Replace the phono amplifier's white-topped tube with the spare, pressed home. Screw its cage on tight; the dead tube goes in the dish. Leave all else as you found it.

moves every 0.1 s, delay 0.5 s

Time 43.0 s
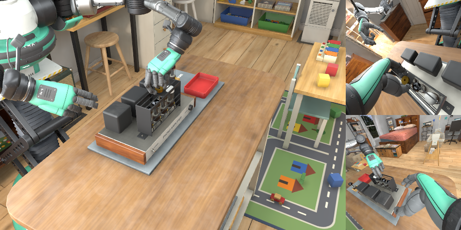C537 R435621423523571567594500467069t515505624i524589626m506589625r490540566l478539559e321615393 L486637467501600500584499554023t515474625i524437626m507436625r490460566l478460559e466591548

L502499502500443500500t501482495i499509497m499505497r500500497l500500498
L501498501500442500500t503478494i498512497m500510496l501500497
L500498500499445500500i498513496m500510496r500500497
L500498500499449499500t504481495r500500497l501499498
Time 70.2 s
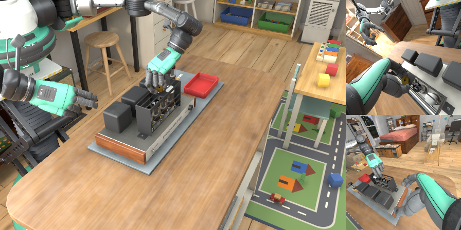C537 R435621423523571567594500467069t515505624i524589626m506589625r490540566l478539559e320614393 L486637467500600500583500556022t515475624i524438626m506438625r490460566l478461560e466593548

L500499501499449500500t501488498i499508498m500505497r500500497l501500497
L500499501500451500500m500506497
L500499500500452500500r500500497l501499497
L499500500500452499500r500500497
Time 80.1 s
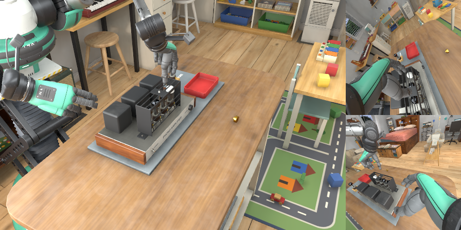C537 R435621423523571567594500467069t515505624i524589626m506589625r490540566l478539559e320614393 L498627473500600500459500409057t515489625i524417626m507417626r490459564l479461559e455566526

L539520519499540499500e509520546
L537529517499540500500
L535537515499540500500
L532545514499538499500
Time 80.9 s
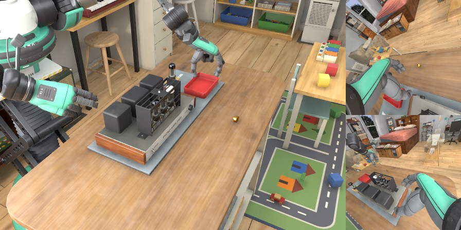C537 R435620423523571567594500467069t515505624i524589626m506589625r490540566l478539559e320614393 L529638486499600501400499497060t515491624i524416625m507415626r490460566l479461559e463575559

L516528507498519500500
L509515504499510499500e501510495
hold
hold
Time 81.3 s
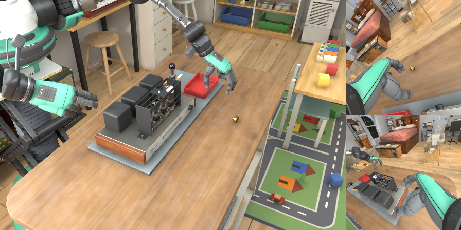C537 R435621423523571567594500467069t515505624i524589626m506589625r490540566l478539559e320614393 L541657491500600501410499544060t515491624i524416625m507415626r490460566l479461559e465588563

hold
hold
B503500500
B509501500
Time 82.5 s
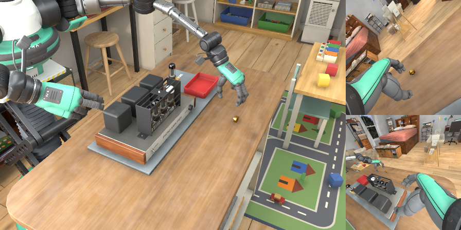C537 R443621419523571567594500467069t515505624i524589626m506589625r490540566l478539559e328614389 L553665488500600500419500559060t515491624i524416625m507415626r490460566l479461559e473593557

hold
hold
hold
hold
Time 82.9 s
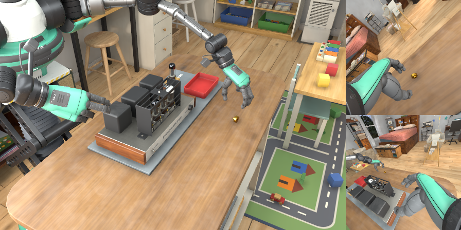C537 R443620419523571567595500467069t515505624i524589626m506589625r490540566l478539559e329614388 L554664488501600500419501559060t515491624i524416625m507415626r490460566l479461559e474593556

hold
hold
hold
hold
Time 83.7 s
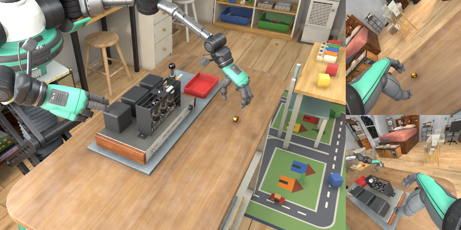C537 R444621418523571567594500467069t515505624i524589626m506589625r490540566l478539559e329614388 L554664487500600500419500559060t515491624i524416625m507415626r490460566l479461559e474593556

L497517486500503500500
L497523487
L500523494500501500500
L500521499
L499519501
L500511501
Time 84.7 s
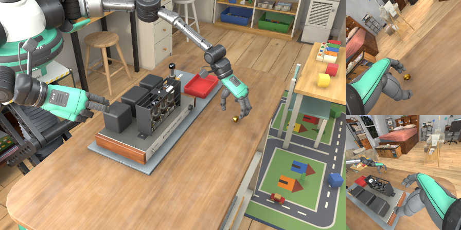C537 R444621418523571567594500467069t515505624i524589626m506589625r490540566l478539559e329614388 L553675483500600500421500561060t515491624i524416625m507415626r490460566l479461559e475600551

hold
hold
hold
Lt500494500i500506500m500506500
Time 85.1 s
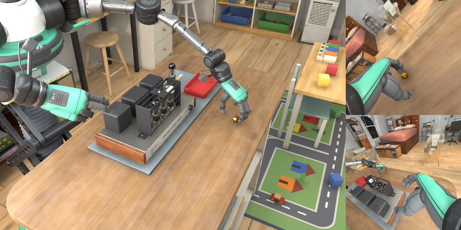C537 R444621418523571567594500467069t515505624i524589626m506589625r490540566l478539559e329614388 L553677483500600500421500561060t515491624i524416625m507415626r490460566l479461559e475601550

L499499501t500488500i500511500m500511500
Lt500496500i500502500m500502500
L499499501t500492499i500503500m500503499r500499498l500499498
L498499501t500499500i500504500m500504500r499500500l500500501
Lt500497500i500505500m500505500r500500501l500500501
Lt500498500i500504500m500504500r500500501
L499500501t500496500l500500499
Lt500499500i500501500l500500499
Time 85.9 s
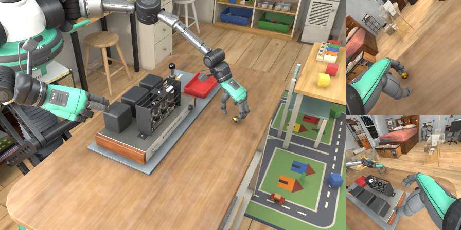C537 R444621418523571567594500467069t515505624i524589626m506589625r490540566l478539559e329614388 L553677484500600500421500561046t515483624i524422625m507422626r490460566l479461559e475600551

Lt500498500i500502500m500502500
Lt500501500i500501500m500501500l500500501
hold
Li500499500
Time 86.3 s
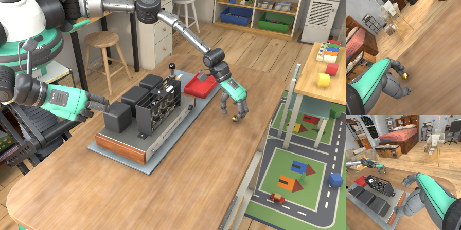C537 R444621418523571567594500467069t515505624i524589626m506589625r490540566l478539559e329614388 L553677484500600500421500561038t515480624i524427625m507426625r490460566l479461560e475600552

hold
hold
hold
hold
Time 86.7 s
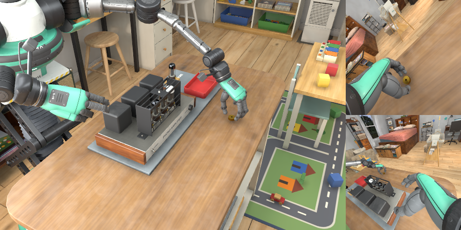C537 R444621418523571567594500467069t515505624i524589626m506589625r490540566l478539559e329614388 L553677484500600500421500561035t515478624i524428625m507428625r490460566l479461559e475600552

hold
L501500500
L502502499
L502504499
L501505499
L500504500
L500503500
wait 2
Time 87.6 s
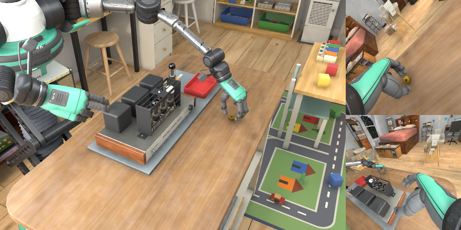C537 R444621418523571567594500467069t515505624i524589626m506589625r490540566l478539559e329614388 L553678484500600500421500561037t515479624i524427625m507428625r490460566l478461560e475601551

hold
Lt500495500i500505500m500505500
hold
Li500505500m500505500
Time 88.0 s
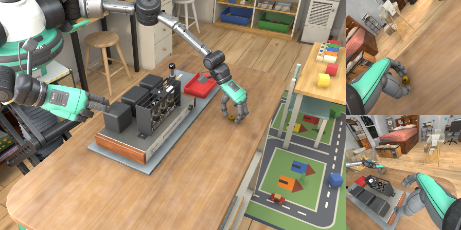C537 R444621418523571567594500467069t515505624i524589626m506589625r490540566l478539559e329614388 L553679484500600500421500561037t515479624i524427625m507428625r490460566l478461560e474602550

Lt500496500i500505500m500505500
Lt500497500i500505500m500505500
Lt500497500i500505500m500505500
Lt500501500i500506500m499500500
Li500506500m500499500
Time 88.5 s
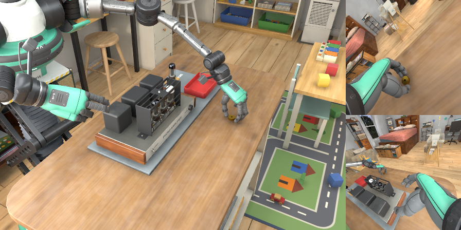C537 R444621418523571567594500467069t515505624i524589626m506589625r490540566l478539559e329614388 L553679484500600500421500561027t515475624i524432625m507433625r490460566l478461560e474602550

Lt500498500i500501500m500502500
Lt500491499i499501499m500505499r500500499l500500499
Lt501489498i499501499r500500497l501500497
Lt500492498
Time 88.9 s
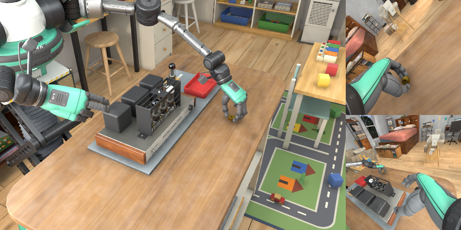C537 R444621418523571567594500467069t515505624i524589626m506589625r490540566l478539559e329614388 L553679483500600500421500561022t515474624i524437626m506436626r490460566l478461560e474602550

Lt500492498i499504499m500505498r500500497
Lt500491497i499505498m500506497r500500497l501500497
hold
Lt500490498r500500497
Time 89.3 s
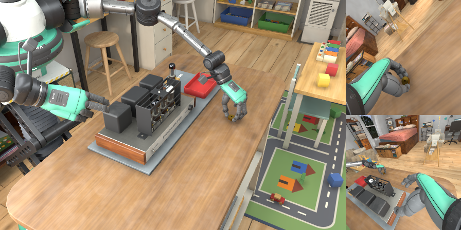C537 R444621418523571567594500467069t515505624i524589626m506589625r490540566l478539559e329614388 L553679484500600500421500561020t515472625i524438626m506437626r490460565l478461559e475602550

Lt500489497r500500497l500500498
Ll500500498
Lt500488497r500499497l500499498
hold
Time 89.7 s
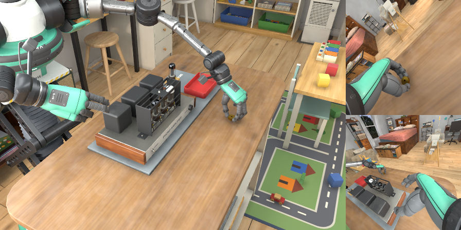C537 R444621418523571567594500467069t515505624i524589626m506589625r490540566l478539559e329614388 L553679484500600500421500561019t516472624i523439625m506437625r490460561l479461555e475602550

Ll500499499
Lm500506498r499499499l500499499
Lt500488497
L500498500m499507498r499499499l500499499
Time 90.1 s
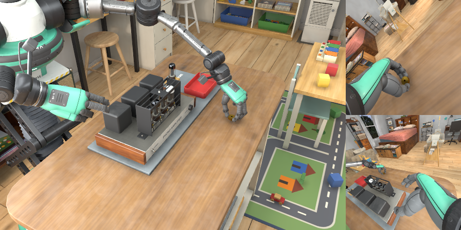C537 R444621418523571567594500467069t515505624i524589626m506589625r490540566l478539559e329614388 L553679484500600500421500561019t516472624i523439625m506437625r491459558l479460553e475602550

L500488500i500505499m499507497r500499499
L499475500t500487497r500498499e500484507
L497463501m500508497e500478512
L493458503e498476518
L487454505t500487496e496475524
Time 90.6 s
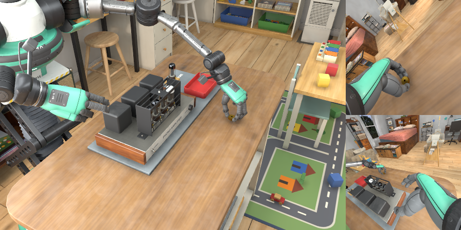C537 R444621418523571567594500467069t515505624i524589626m506589625r490540566l478539559e329614388 L553679484500600500421500561019t515472624i523439625m506437625r490458557l478459551e474602550

L481450507e494475529
L477448508e492476530
L475449509e491479528
L472452509500500501500e488482530
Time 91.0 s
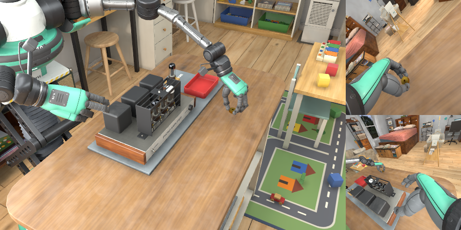C537 R444621418523571567594500467069t515505624i524589626m506589625r490540566l478539559e329614388 L552667484501600500421500561018t515471624i524440625m506437625r490457556l478459551e474594555

L467455510500499501500e486487530
L459465512500498501500e484492533
L453475514501496501500
L449483514501495501500
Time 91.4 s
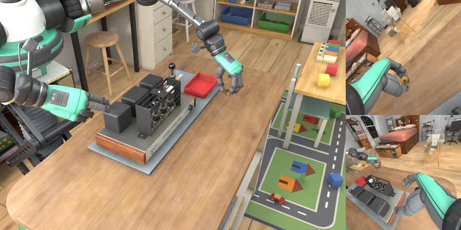C537 R444621418523571567595500467069t515505624i524589626m506589625r490540566l478539559e329615388 L544647487501600500421501561018t515471624i524440625m506437626r490457556l478459551e471585567

L446491514500495501500
L444495514500495501500
L444497514501494501500
L445498512501495501500
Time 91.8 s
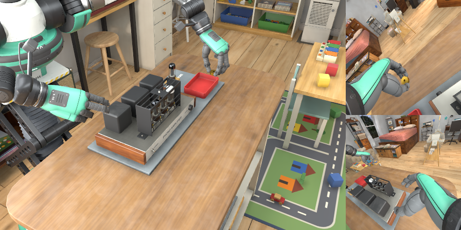C537 R444621418523571567594500467069t515505624i524589626m506589625r490540566l478539559e329615388 L529633492501600500419501559018t515471624i524440625m506437626r490457556l478459551e466581580

L446501510501496501500
L447504507
L450508504
L459515502
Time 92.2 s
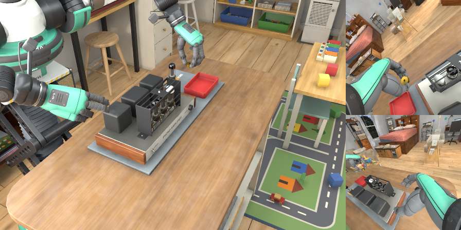C537 R444620418523571567594500467069t515505624i524589626m506589625r490540566l478539559e329615388 L507630498501600500415501552018t515471624i524440625m506437626r490457556l478459551e459586593

L470523501500500501500
L484527501
L495525501
L500515500
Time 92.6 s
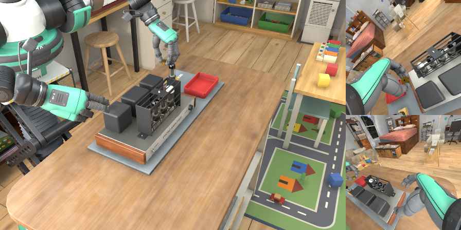C537 R444621418523571567594500467069t515505624i524589626m506589625r490540566l478539559e329615388 L486631502501600500413501549018t515471624i524440625m506437626r490457556l478459551e453591599

L500506500
hold
hold
hold
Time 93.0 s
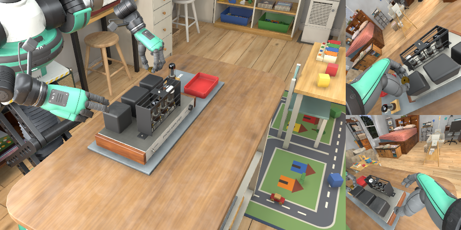C537 R444621418523571567594500467069t515505624i524589626m506589625r490540566l478539559e329615388 L478641503500600500413500549018t515471624i524440625m506437626r490457556l478459551e452594601

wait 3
L499503498
L498506496
L498507497
L500505499
L500504500
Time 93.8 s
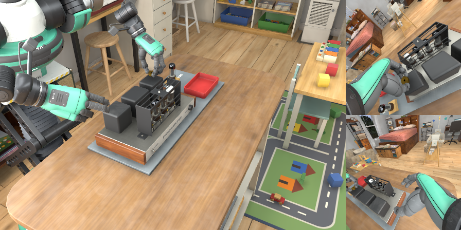C537 R444621418523571567594500467069t515505624i524589626m506589625r490540566l478539559e329615388 L478642503500600500413500549018t515471624i524440625m506437626r490457556l478459551e452594601

L500504501
hold
hold
hold
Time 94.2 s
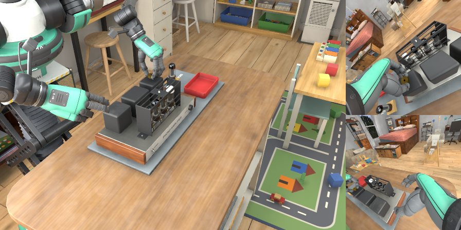C537 R444621418523571567594500467069t515505624i524589626m506589625r490540566l478539559e329615388 L478645501500600500413500549018t516471624i524440625m506437626r490457556l478459551e453594600

Lt500494499i499503499m500505498
Lt499500500i500501500m500501500
L500501500500501500500t500501500i500499500m500499500
R501500502 L500499500t500501500i500498500m500498500
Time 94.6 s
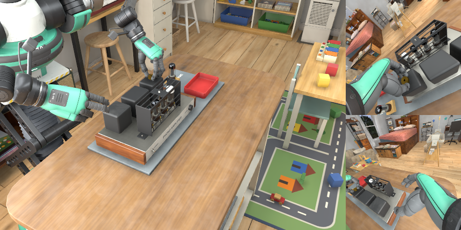C537 R444621418523571567594500467069t515505624i524589626m506589625r490540566l478539559e329615388 L478646502500600500413500549018t516471624i524440625m506437626r490457556l478459551e453594600

R508501509498501501500 L500489500500501500500t500501500i500497500m500497500
R516502519496502502500 L501478501t500502500i500497500m500497500
R524504529493503502500 L507470503497500502500t500508500i500489500m500492500r500502504l500500502
R529506536491504503500 L516471507493500504500i500489500m500492500r500501503l500501503
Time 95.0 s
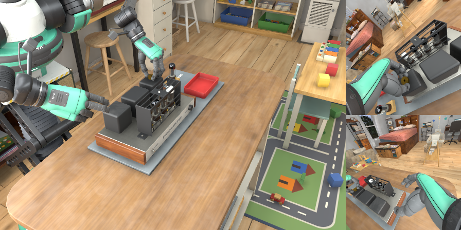C537 R444621418523571567594500467069t515505624i524589626m506589625r490540566l478539559e329615388 L478646502500600500413500550020t515473624i524439625m506436626r490457556l478459551e453594600

R533507540491505503500 L526480512488500506500t500505500r500502507l501502506
R534506541491505503500 L533490515485500507500r500500504l501502505
R534507541491505503500 L537497517484499508500r500500504l500500503
R533506541490505504500 L537500516484499508500r500500502l500500502
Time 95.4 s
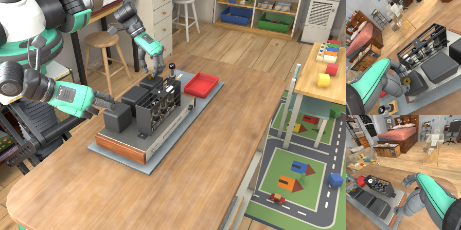C537 R449622424523574563594501465069t515505624i524589626m506589625r490540566l478539559e337615388 L478639502499600499414500550027t515475624i524435625m506432626r490457556l478459551e452594601

R533507540490505504500 L537501516484500508500r500500502l500500502e489510506
R533506540491504503500 L536501516484500508500e494508503
R532507539491504503500 L535500516484499508500r500501501e497506501
R530507537492504503500 L532501514485499507500r500501501
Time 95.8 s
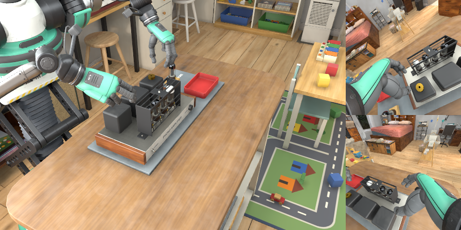C537 R463625440522583552591501459069t515505624i524589626m506589625r490540566l478539559e357616391 L490633506489598481413500550040t515480624i524426625m506426626r490458563l479461557e444599607

R524505530493504502500 L526500511488499505500
R517504521495503501500 L519500508492500504500r500501501
R509502510 L510499504496500502500
R503500503 Lr500500501
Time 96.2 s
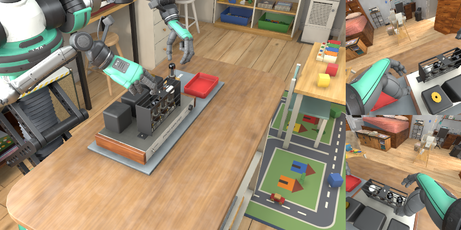C537 R477628455520590539589500454069t515505624i524589626m506589625r490540566l478539559e378612401 L505633511478589460413500550040t515480624i524426625m506426626r490459565l478461559e442602609

R499500500500500500500
hold
hold
hold
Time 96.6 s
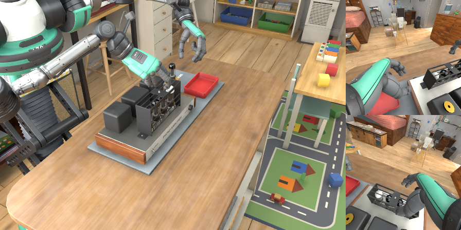C537 R485630464519593532587499451069t515505624i524589626m506589625r490540566l478539559e389609410 L513633514472582450413501550040t515480624i524426625m506426626r490460566l478461559e443601608

hold
hold
R502509502
R504519504500500501500
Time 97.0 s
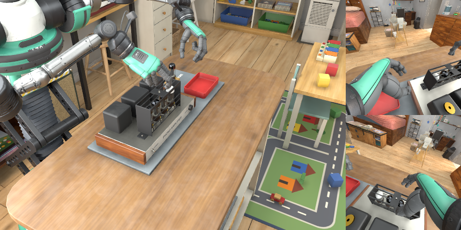C537 R485630464519593532587499451069t515505624i524589626m506589625r490540566l478539559e389609410 L513633514472582450413501549040t515480624i524426625m506426626r490460566l478461559e443601608

R505525505
R504523504500499501500
R502521503
R501516501
R500510500
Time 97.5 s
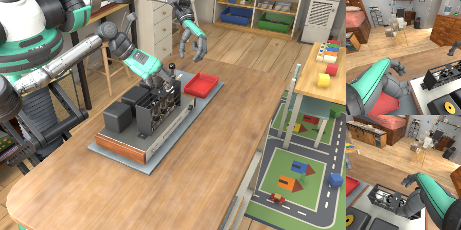C537 R486634465519593532587499451069t515505624i524589626m506589625r490540566l478539559e389610410 L513633514472582450413501549040t515480624i524426625m506426626r490460566l478461559e443601608

hold
hold
hold
hold
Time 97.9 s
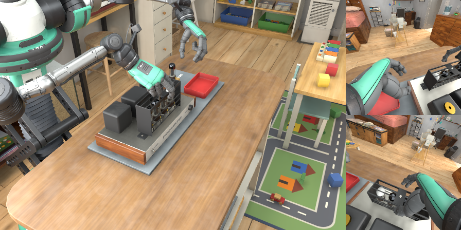C537 R487642466517593532588500452069t515505624i524589626m506589625r490540566l478539559e389613411 L513633514472582450413501549040t515480624i524426625m506426626r490460566l478461559e443601608

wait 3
Rt500506500i500495500m500494500
R500499501t500512500i500490500m500489500
Rt500512500i500489500m500488500
Rt500499500i500489500m500489500
Rt501505500i499500500m500500499r500500499
Rt501516498i499497499m500497498r500500497l501501498
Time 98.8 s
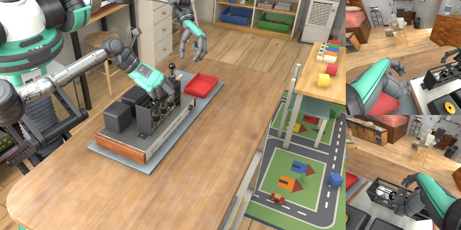C537 R487643466517593532587500452069t515505624i524589626m506589625r490540566l478539559e389614411 L513633514472582450413501549040t515480624i524426625m506426626r490460566l478461559e443601608

Rt502529495i499495498m500494497
Ri499491499m500491498r500500497l501501497
Rt502528494i499487498m500487497r500500497
Rt502527495m500486497r500500497l500500498
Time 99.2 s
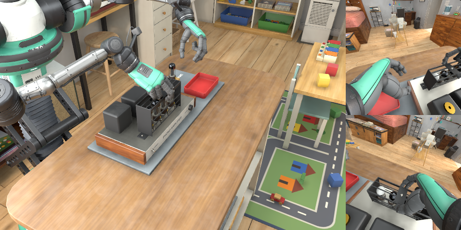C537 R487643466517593532587500452053t515509625i524578626m506577626r490540566l478539559e389614412 L513633514472582450413501549040t515480624i524426625m506426626r490460566l478461559e443601608

Rr500500497l500500498
Rr500500497l500500498
Rl500501498
R500497499r500501497l500501498
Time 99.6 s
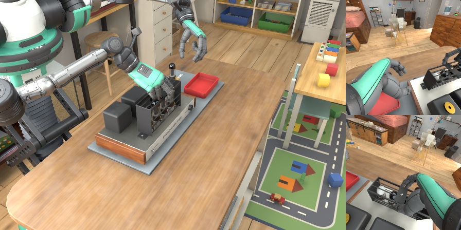C537 R487643466517593532588500452051t515514624i523579625m506579625r490540562l479540556e389614412 L513633514472582450413501549040t515480624i524426625m506426626r490460566l478461559e443601608

R500493499
R500486500e502498501
R500480500r499501499l500501499
R500473500
R500464500
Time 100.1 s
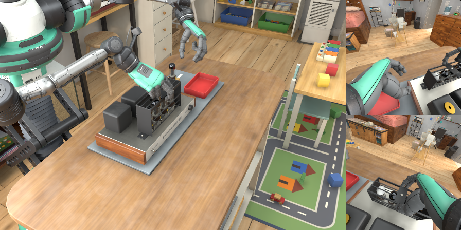C537 R487643466517593532588500452050t515513624i523578625m506578625r490540559l479540553e389614412 L513633514472582450413501549040t515480624i524426625m506426626r490460566l478461559e443601608

R500456501r500501499l500500499
R499452501
R499452501
R499453500
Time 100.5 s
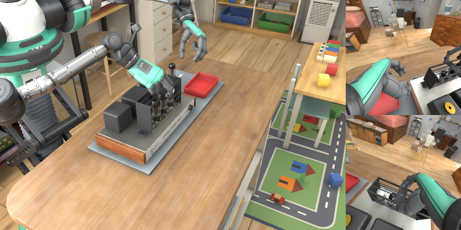C537 R487637466517593532587500451050t514513624i523578625m506578625r490541557l478542552e390612412 L513633514472582450413501549040t515480624i524426625m506426626r490460566l478461559e443602608

R494461490 L497500496501500499500
R486474474e488495485 L493500488505500497500
R478487457 L488501478509500495500
R474495450 L485501470513500493500
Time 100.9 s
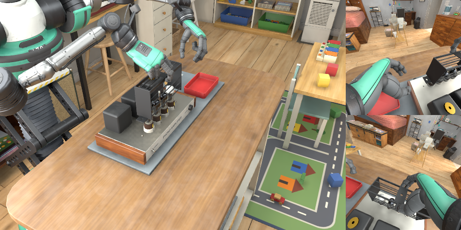C537 R487621466517593532587500451050t514513624i523578625m506578625r490542556l478542551e393602413 L513633514472582450413501549040t515480624i524426625m506426626r490460566l478461559e443601608

R473499449 L483503466515500492500
R474500450 L482503465516500492500
R474500451 L481503466516499492500
R474500451 L481503465516499491500
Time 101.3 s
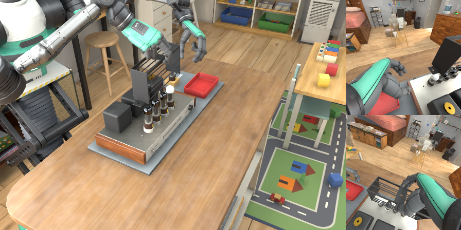C537 R484608460518593532587500451050t514513624i523578625m506578625r490542556l478542551e389599408 L512633512475584453413501549040t515480624i524426625m506426626r490460566l478461559e444600607

R474499451 L482503465515500492500
R475499452e465508484 L483504466515500492500e527472462
R478499458 L485503472513500493500e522474463
R483500468 L488502479510500495500e516479468
